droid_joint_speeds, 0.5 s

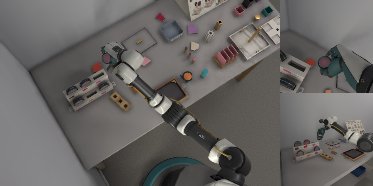R joints 58 19 65 8 -70 23, 716 -420 124, 26 11 -96, 86 -48 18, 32, tips 16 14 124, 16 79 126, 6 45 63, -10 43 56, -22 41 51. Torso joints 267. Base. Camera 353 47 1485, 10 -27 -96, -90 -44 3

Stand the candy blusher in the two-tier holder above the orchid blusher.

[0.05, -0.03, 0.12, 0.20, -0.17, -0.74, 0.82, 0.001, 0.004, 0.000, 0.000, 0.000, 0.000, 0.000, 0.000, 0.000, 0.000, 0.000, 0.000, 0.000, 0.000, 0.000, 0.000, 0.000, 0.000, 0.000]
